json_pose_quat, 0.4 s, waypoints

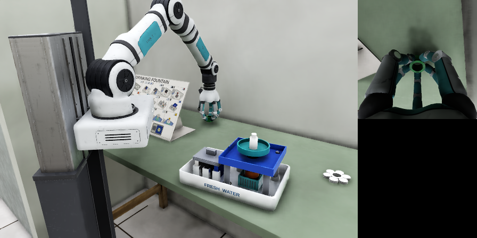R 423 499 40, 0 0 -100, 83 -56 0, 28, tips 0 -21 145, 21 -7 145, 13 18 146, -13 19 145, -21 -7 145. Base. Camera 253 -804 506, 1 94 -34, 100 -2 -4
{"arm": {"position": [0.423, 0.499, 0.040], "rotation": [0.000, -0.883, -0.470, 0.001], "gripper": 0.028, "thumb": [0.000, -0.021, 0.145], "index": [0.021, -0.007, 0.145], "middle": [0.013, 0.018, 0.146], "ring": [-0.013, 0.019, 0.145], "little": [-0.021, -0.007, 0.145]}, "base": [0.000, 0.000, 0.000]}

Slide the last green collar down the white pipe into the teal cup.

{"arm": {"position": [0.428, 0.451, 0.095], "gripper": 0.013, "thumb": [0.000, 0.004, 0.129], "index": [-0.012, 0.004, 0.121], "middle": [-0.008, -0.011, 0.120], "ring": [0.007, -0.010, 0.120], "little": [0.012, 0.004, 0.120]}}
